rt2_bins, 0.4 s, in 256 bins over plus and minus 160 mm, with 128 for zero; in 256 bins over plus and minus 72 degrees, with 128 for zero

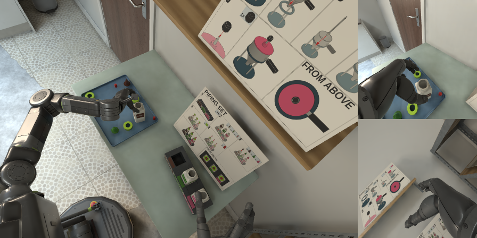R 530 -120 553, 63 77 11, 73 -63 26, 96, tips 15 -12 123, 21 106 124, 4 106 125, -13 107 122, -28 104 102. L 509 416 176, 48 -8 -87, -16 -99 0, 75, tips 15 -2 124, 24 -92 125, 6 -92 126, -10 -41 66, -21 -39 59. Base. Camera 359 -83 1067, 30 34 -89, 88 -45 13

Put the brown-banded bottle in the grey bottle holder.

0 128 128 128 128 128 128 0 128 128 128 128 128 128 128 128 128 128 128 128 128 128 128 127 130 122 129 128 131 55 128 128 128 128 128 128 128 128 128 128 128 128 128 128 128 128 128 128
